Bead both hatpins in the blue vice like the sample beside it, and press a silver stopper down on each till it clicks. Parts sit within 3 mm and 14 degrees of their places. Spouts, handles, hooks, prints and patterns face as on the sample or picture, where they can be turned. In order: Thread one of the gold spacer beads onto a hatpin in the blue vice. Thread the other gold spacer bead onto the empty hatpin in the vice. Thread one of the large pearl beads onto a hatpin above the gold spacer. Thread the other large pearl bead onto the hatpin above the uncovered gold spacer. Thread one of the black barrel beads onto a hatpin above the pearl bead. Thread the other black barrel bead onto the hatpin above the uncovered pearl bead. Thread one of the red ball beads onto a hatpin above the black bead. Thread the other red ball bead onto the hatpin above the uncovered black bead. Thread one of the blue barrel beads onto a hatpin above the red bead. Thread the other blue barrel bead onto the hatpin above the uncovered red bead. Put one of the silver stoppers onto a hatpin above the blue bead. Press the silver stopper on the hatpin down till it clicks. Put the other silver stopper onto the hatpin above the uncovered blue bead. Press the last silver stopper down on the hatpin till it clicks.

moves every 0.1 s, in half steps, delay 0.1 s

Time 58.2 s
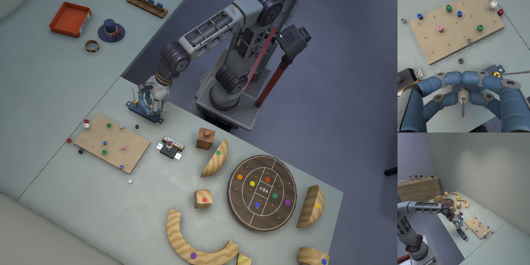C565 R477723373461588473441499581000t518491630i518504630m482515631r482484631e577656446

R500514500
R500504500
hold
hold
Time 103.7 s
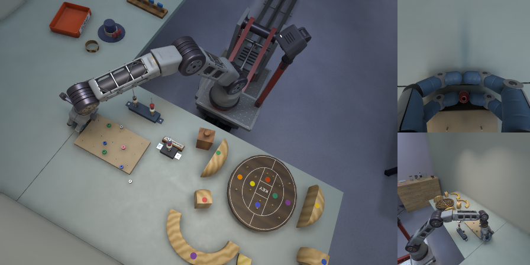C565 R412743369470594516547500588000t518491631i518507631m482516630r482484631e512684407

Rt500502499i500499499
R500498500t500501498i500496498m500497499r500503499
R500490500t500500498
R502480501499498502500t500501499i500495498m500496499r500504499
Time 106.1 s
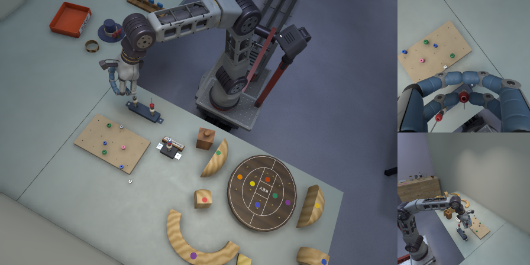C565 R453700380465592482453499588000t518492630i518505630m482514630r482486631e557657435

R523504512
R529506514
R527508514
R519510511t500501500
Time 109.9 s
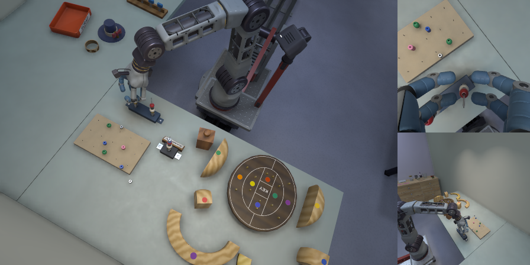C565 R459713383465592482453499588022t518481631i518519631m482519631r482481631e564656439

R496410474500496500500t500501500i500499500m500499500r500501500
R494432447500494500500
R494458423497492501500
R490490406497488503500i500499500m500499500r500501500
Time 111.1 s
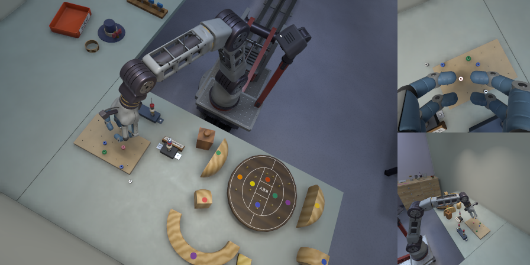C565 R455709339466590472436499577019t518482631i518518631m482517630r482482631e546663419

R494564423497488503500
R493562430497490501500
R494558439497490501500
R496548459
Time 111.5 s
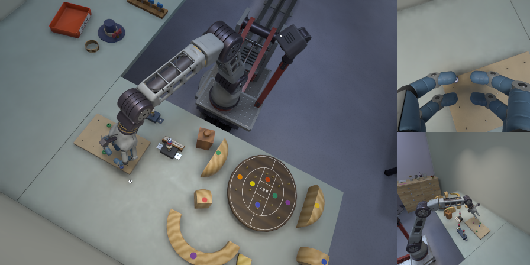C565 R453723323468589468430500571019t518482631i518518631m482517630r482482631e540667409

R499536478499496502500
R499518491
hold
hold
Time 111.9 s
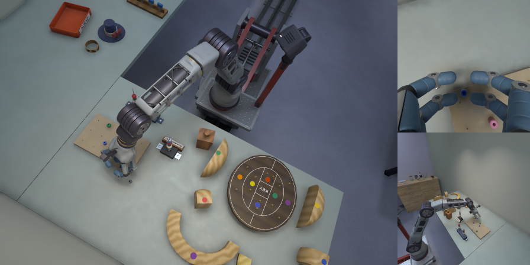C565 R453731316468589467427499568019t518482631i518518631m482517630r482482631e538670405

R500510500
R501522498
R501526498
R500520500
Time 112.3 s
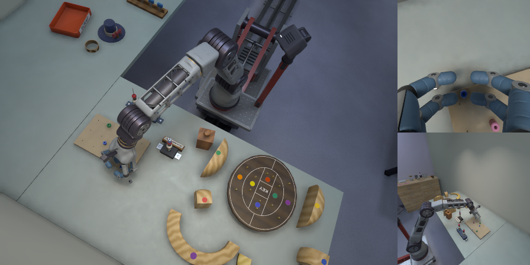C565 R453733316468589466427499568019t518482631i518518631m482517630r482482631e538670405

R500518500
R500518500
hold
hold
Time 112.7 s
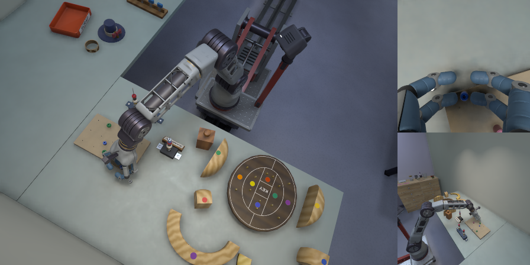C565 R453738316468589467427499568019t518482631i518518631m482517630r482482631e537670405

Rt500502500i500498500m500499500r500502500
R500500500t500505500i500495500m500495500r500505500
hold
Rt500504500i500495500m500495500r500505500
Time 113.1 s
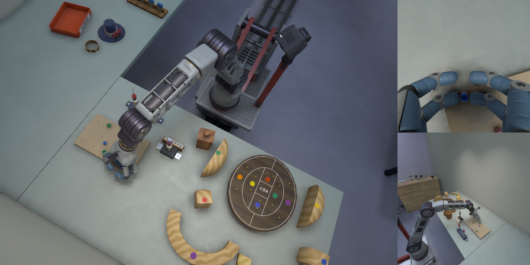C565 R453738316468589466427499568012t518486631i518514631m482514630r482486631e537670405

Rt500503500i500495500m500495500r500505500
Rt500503500i500495500m500501500r500500499
Rt500504500i500495500m500501500r500499500
Rt500504499i500495500r500499499
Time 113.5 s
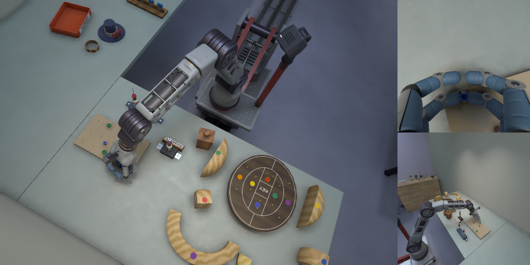C565 R453738316468589466427499568004t518489631i518509631m482514631r482487631e537670405

Rt500504500i500495500
Rt500504500i500497500
Rt500499499i500499499m500498499r500501499
Rt500500498i500497497m500496498r500504498
hold
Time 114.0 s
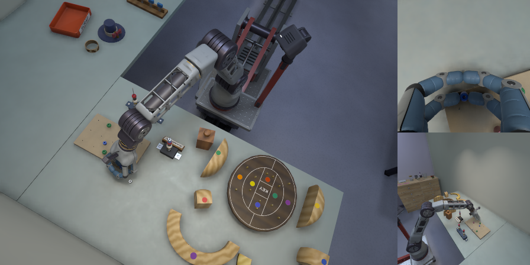C565 R453738316468589466427499568000t518493631i518506631m482514631r482486630e537670405

Rt500503499i500495498m500495498r500505499
Rt500502499i500497499m500497499r500503499
hold
hold
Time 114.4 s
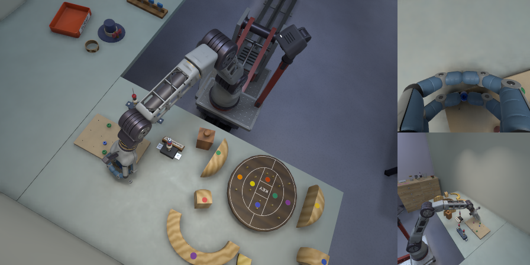C565 R453738316468589466427499568000t518492630i518505630m482513630r482488630e537670405

R500490500
R501478503
R505464513500502500500
R511456531501504498500
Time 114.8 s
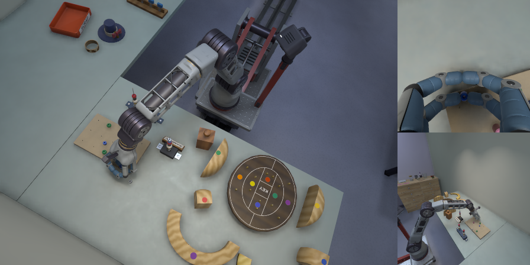C565 R453736316468588466427499568000t518492630i518505630m482513631r482488630e538670405

R520448554501506498500
R529446575501508498500
R531446585501508498500
R531448590503508497500
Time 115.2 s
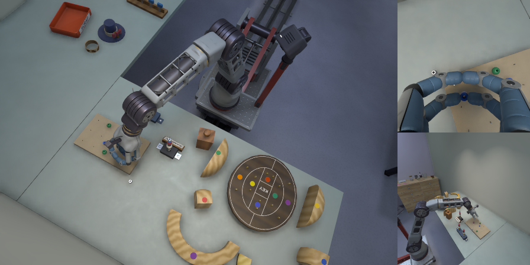C565 R457725327467589468430500571000t518492630i518505630m482513631r482488630e544665414

R532448588503508497500
R532448588503508499500t500501499
R533448586503508499500
R533448586503510497500
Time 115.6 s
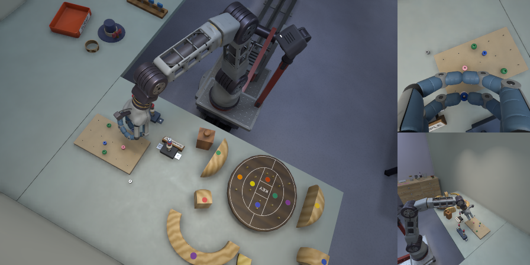C565 R464714347466590471434500575000t518492630i518505630m482513631r482488630e556659428

R532450583503510497500
R528454577502508496500i500498499
R520466559501506498500
R514478539503504499500
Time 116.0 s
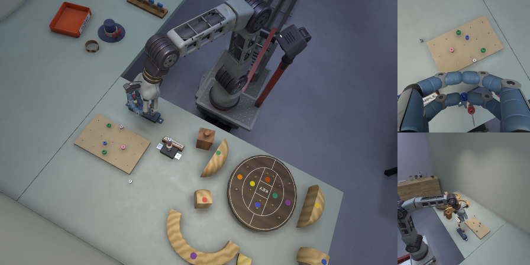C565 R471703365466590474440500580000t518492630i518505630m482513631r482488630e567656438

R507488518
hold
hold
hold
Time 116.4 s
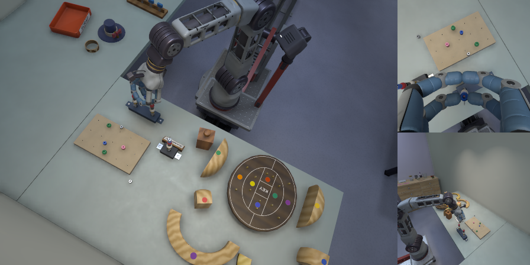C565 R473700370466591476441500581000t518492630i518505630m482513631r482488630e570656441

R508504506
R518508514
R522510516
R516514513
